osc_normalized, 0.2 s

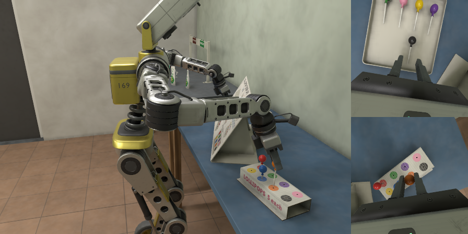R 433 -422 139, 37 -2 -93, -6 -100 0, 25. L 451 374 73, 42 7 -91, 16 -99 0, 34. Base. Camera 98 -1196 610, 3 93 -36, 100 -4 -2

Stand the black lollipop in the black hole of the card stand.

[0.000, 0.000, -0.006, 0.000, 0.000, 0.000, 0.62, 0.024, -0.001, -0.045, 0.000, 0.000, 0.007, 0.38, 0.000, 0.000, 0.000]
